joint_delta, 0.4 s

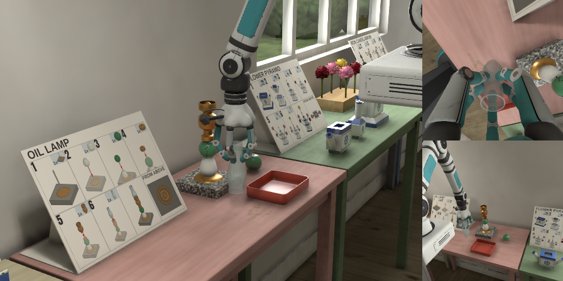R joints -10 48 109 0 23 90, 533 87 152, -1 0 -100, 18 -98 0, 30, tips 0 -22 146, 21 -7 146, 14 19 146, -14 18 146, -21 -7 146. Torso joints 891. Camera -245 1483 687, 50 -81 -29, -85 -52 -1

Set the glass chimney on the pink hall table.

R499567472504456515485t500514493i481507489m487483489r513483489l520506489
